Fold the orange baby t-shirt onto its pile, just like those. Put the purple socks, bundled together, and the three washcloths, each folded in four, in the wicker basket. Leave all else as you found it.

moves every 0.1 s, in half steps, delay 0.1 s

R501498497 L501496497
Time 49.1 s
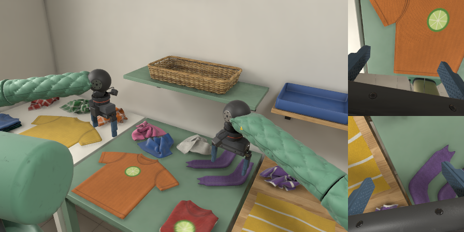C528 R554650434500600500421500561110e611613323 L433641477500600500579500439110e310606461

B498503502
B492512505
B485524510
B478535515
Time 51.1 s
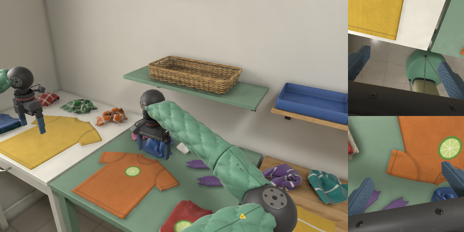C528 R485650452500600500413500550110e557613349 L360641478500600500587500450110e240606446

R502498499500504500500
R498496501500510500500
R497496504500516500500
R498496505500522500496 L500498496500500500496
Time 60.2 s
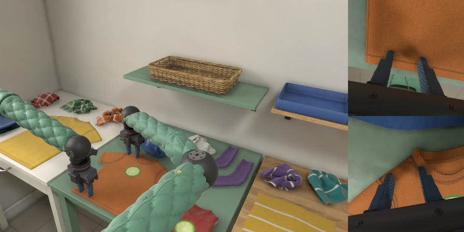C528 R457690503500600500587500450039e521621394 L419690439500600500586500449039e306600479

R501502497 L501502497
L501502497
R501502497 L501502497
hold
L501502497
R501504497
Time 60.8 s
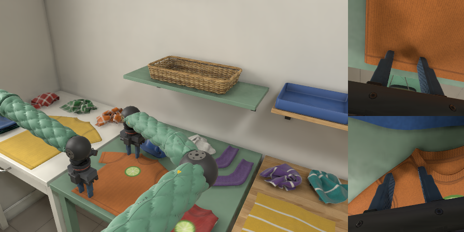C528 R457690503500600500587500450039e521622394 L419690439500600500586500449039e306601479

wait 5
R501502497501500502496 L501502497500500500496
hold
hold
R498504496500500500497
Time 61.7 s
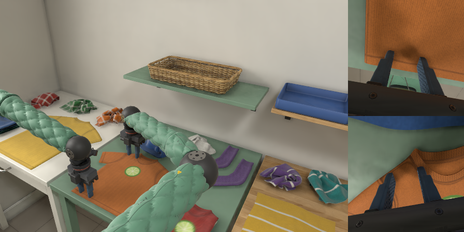C528 R457690503500600500587500450036e521622394 L419690439500600500586500449035e306601479

hold
R499502498
R499502498500500500497 L499502498500500500495
hold
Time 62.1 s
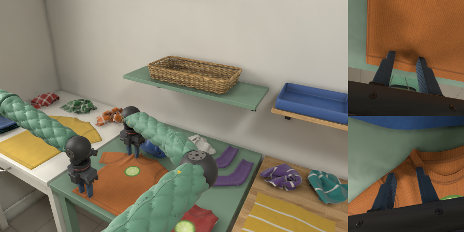C528 R457690503500600500586500450030e521622394 L419690439500600500586500449031e306601479

R501502497501500502495 L501502497500500500495
hold
L501502497500500500497
hold
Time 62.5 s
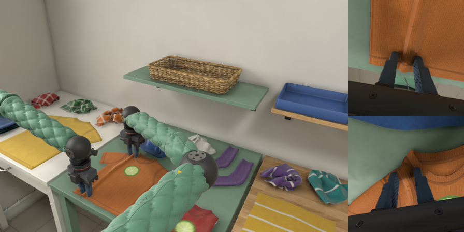C528 R457690503500600500587500450025e521622394 L419690439500600500586500449023e305601479

hold
hold
R501504497
hold
hold
R501502497
hold
hold
hold
R501504497
hold
R501502497
hold
hold
hold
R501504497
hold
R501502497
hold
hold
hold
R501504497
hold
hold
R501502497
hold
hold
hold
R501504497
hold
R501502497
hold
hold
hold
R501504497
hold
hold
R501502497
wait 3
R501504497
hold
hold
R501502497
L501504497
R501504497500500500495 L501504497500500500497
L499502498
R501502497
L501502497
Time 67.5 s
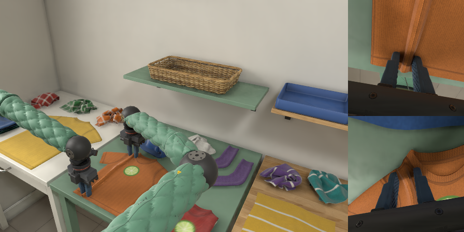C528 R457690503500600500586500450021e521622394 L419690439500600500586500449020e305601479

hold
hold
hold
hold
hold
R499504498
hold
hold
R501502497
hold
hold
hold
hold
hold
hold
R499504498
L501504497
hold
R501502497 L501502497
hold
hold
R501504497
hold
R501502497
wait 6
R501504497
hold
hold
R501502497
hold
hold
hold
R501504497
L501500497
L501502497
R501502497
hold
hold
hold
hold
hold
R501504497500500500495 L501502497500500500495
hold
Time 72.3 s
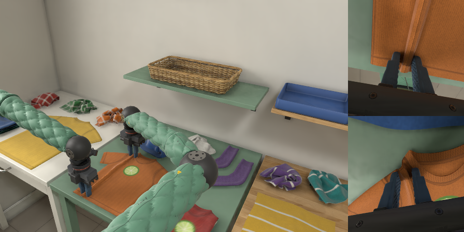C528 R457690503500600500587500450020e521622394 L419690439500600500586500449020e305601479

hold
R499502498500500500497 L501502497500500500497
hold
L499502498
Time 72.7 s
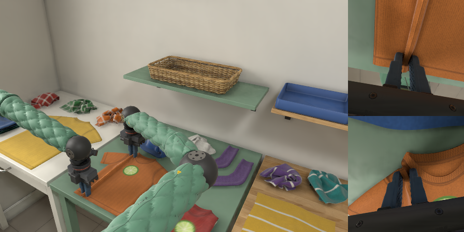C528 R457690503500600500586500450013e521622394 L419690439500600500586500449013e306601479

R500504496501500502493 L499502498500500500493
R501504497501500502493 L501502497501500502494
R501502497 L501502497501500502495
hold
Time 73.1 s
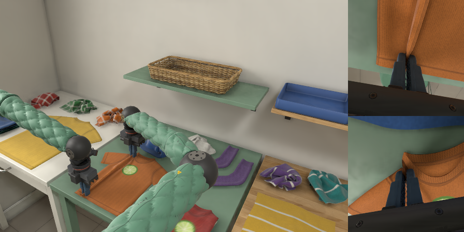C528 R457690503500600500586500450005e521622394 L419690439500600500586500449005e306601479

hold
hold
R501504497
hold
hold
R501502497
hold
hold
R501504497
hold
R501502497
hold
hold
hold
R501504497
hold
R501502497
hold
L501504497
hold
R501504497 L499502498
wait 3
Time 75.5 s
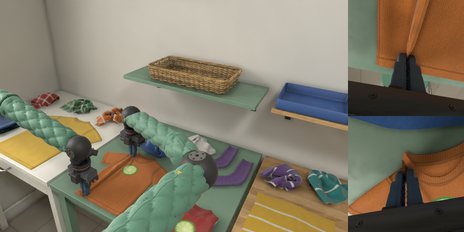C528 R457690503500600500587500450005e521622394 L419690439500600500586500449003e306601479

R501502497
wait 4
R501504497
hold
R501502497
hold
hold
R501504497
hold
R501502497
hold
hold
hold
R501504497
hold
hold
R501502497
hold
hold
hold
R501504497
hold
hold
R503498496 L503496496
R504490495 L504490494
R508480494 L507480492500498500500
R509468491 L509470491
R512462489502502499500 L512464489
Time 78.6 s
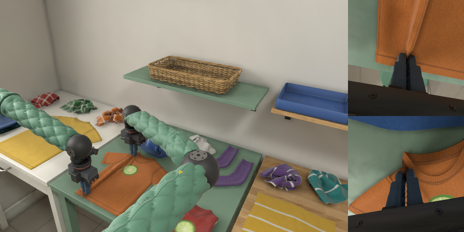C528 R458688502500600500586500450005e522621393 L420688438500600500587500450003e306600479

R514460488 L516462487
R519460488500500500500 L520462486
R520462487 L520462486e521484501
R521466485 L521464485e521480501
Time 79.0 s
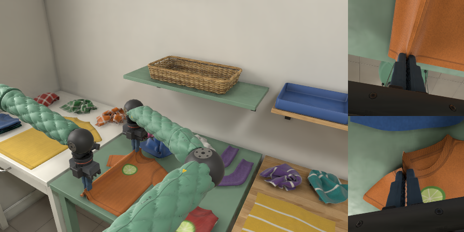C528 R462679500500600500586500449005e525616390 L424679436500600500587500450003e310595478

R523464484 L523464484
R526464485 L523466484
R524464485 L525466483
R525466483 L525468483499500498500
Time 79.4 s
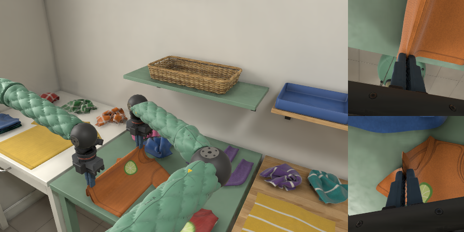C528 R467672497500600500586500449005e529613386 L429672433500600500587500450003e316590478

R527466482 L525468483
R527468482 L527468482
R525468483 L528466481
R529468483 L528468481
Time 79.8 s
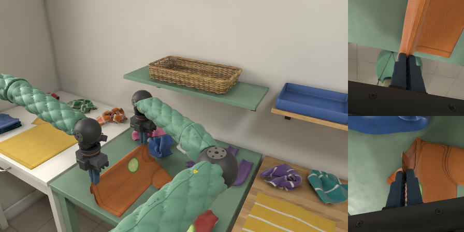C528 R472666494500600500586500449005e533610382 L435666429500600500587500450003e321587477

R527470482 L527472482e534482496
R528470481 L528472481e537484497
R528472481 L528472481
R527474482 L527474482
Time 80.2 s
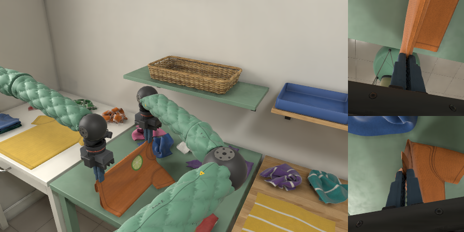C528 R478660490500600500586500449005e536607377 L441660426500600500587500450003e328582476

R521478485 L523478484
R517482489 L517484489
R512486492 L512488492
R505492493 L506492495
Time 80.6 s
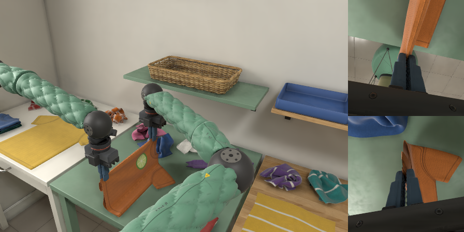C528 R482657488500600500586500449005e538606375 L445657424500600500587500450003e332580475

hold
hold
hold
hold
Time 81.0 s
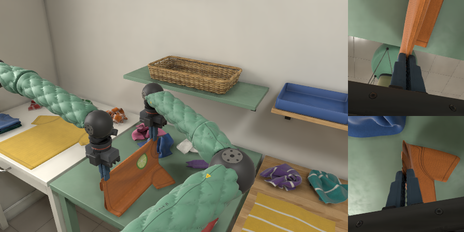C528 R482657488500600500586500449005e539606374 L445657423500600500587500450003e332580475

hold
R497498499
hold
hold
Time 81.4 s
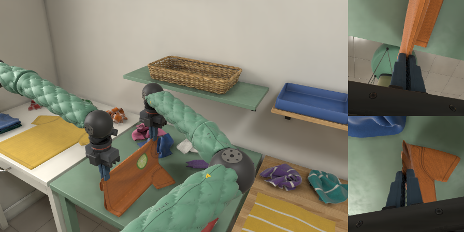C528 R482657488500600500586500449005e539606374 L445657423500600500587500450003e332580475

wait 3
R496498502499500498500 L496498500
R493500504 L490502503
R485504506498500496500 L485506506498500496500
R482508509498500496500 L481508507
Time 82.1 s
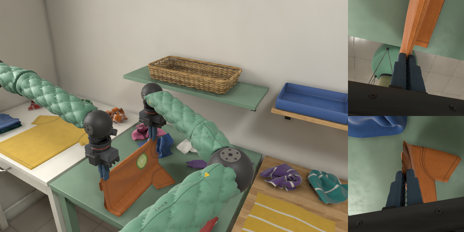C528 R482657489501600500586499449005e538605376 L444657424500600500587500450003e331580476

R477510512497500495500 L476510510497500495500
R477512512496500493500 L474512511497500495500
R475514513496500493500 L475514513496500493500
R479514511496500493500 L477514512496502493500e460528505
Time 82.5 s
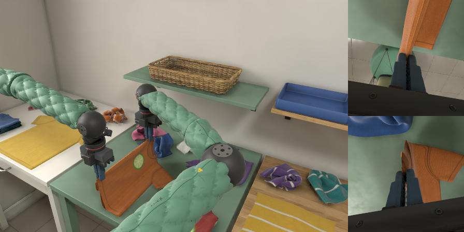C528 R477660492505600497586494449005e532605382 L439660427505600497586495450003e321586477

R479514511498498492500 L478516509496502493500
R480516510498500492500 L478516509496500493500
R480518510496500493500 L480518508496500493500
R480522510495500491500 L480522510496500493500
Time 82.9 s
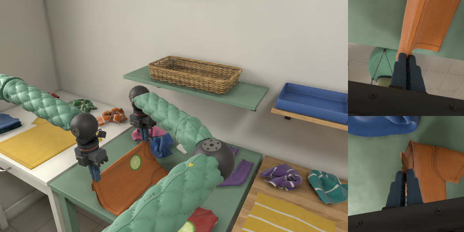C528 R472664495511599494586488450005e526606387 L434664430510599494586488450003e312591477

R481520507495500491500 L482522509495500491500
R481520507495500491500 L481522507494500492500
R481520507495500491500 L481522507495500489500
R482520509495500491500 L484522508495500489500
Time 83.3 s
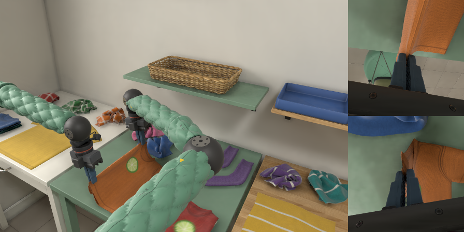C528 R468670497517598490585480451005e520607393 L430669432516598491585481450003e302598478

R482520509495500489500 L482520509495500489500
R481520507495500489500 L481520507495500491500
R481520507495500489500 L481520507495500489500e454534494
R482518509495500489500 L482518509492500488500e451532492
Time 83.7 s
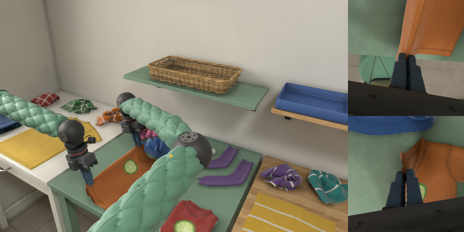C528 R463675499524596486583472452005e513608398 L426675434524596487583473451003e292605476

R480516510494500488500 L480516510492500488500e450538490
R480516510493500486500 L478516509494500488500
R478514509493500486500 L478516509493500486500
R478514509493500486500e433508541 L478514509490500485500
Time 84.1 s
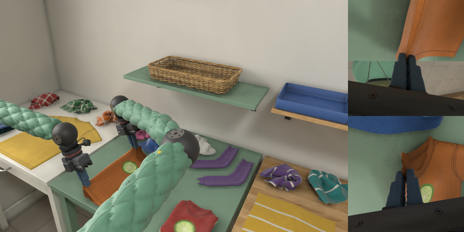C528 R459679502533592481580462453005e503609405 L421679437532593482580463453003e280612473

R479514511493500486500e429496536 L480512510491500487500
R478512509493500486500e423490537 L479512511493500486500
R479510511494500488500e431504531 L479512511494500488500
R477508512495500489500 L476510510495500489500
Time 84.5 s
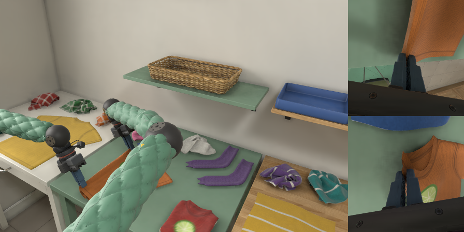C528 R454682505542587475575451456005e491606410 L416682440542588476575452456003e269618469

R477510512495498491500 L477510512495500491500
R477510512496498493500 L477510512495500491500
R476508510496500493500 L479508511496500493500
R480504508497500495500 L480504508497500495500
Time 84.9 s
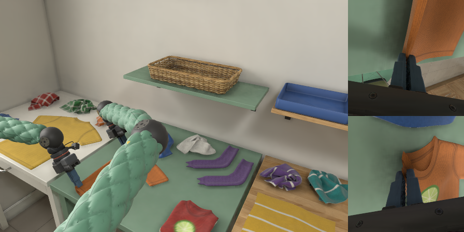C528 R450685508547584473573445458005e484608414 L412685443547584473572446457003e262622465

R485502506498500496500 L485502506
R491500505 L490502503497500499500
L496500500
hold
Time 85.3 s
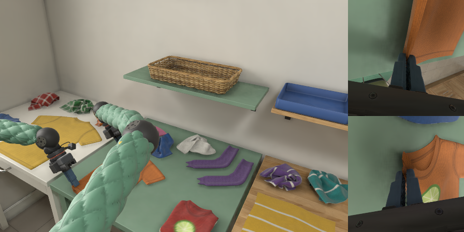C528 R446686510550582471571443459005e477610416 L408686445549582471571443458003e257624462

hold
hold
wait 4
R502496495500500500517 L501496497502500499519
hold
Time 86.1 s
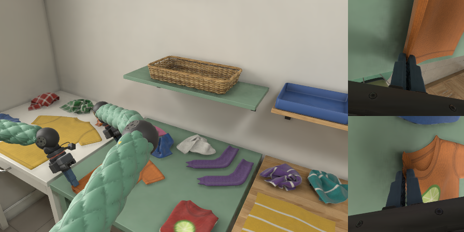C528 R446686510550582471571443459005e477610416 L408686445549582471571443458003e256624462

R501498497
hold
hold
hold
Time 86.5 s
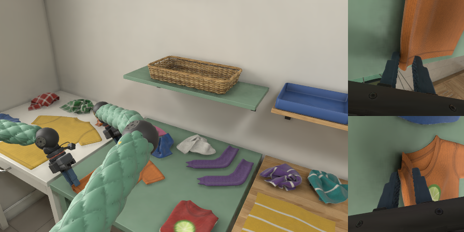C528 R446686510550582471571443459022e477610416 L408686445550582472571443458022e256624462

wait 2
R492490502 L494492501
R483482506502500499504 L486486507499498503503
R475474508504500503500 L479476511500498504500
R475466508505500506510 L479468511503500505506
R488456504506500512500 L488458504506500512500e506474504
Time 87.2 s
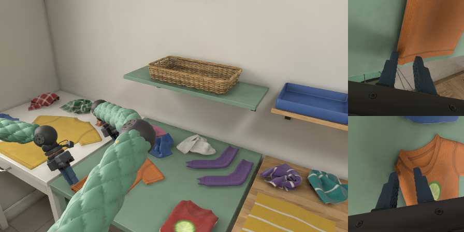C528 R442683512549583472571444458032e474608417 L404683447548583472572444459032e253623459

R503450496509500518507 L503452496509500518507
R515450490515500524500 L515448490515500524500
R518454486516500528500 L520454487516500528500
R521462485515500526500 L522462486516500528500
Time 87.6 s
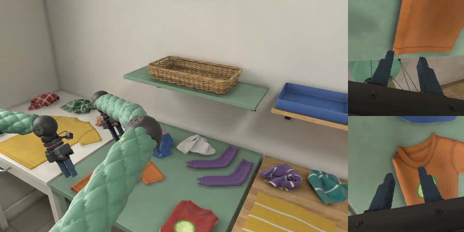C528 R443673511536591480578458454039e487603411 L405673447536591479579458455039e263614465

R525474483515500524500 L525474483515500526500
R534482478513500525500 L534482478512502523500
R543486474512500523500 L544486473512502523500e605452538
R552490466511500521500 L552488469513500520500e614454534
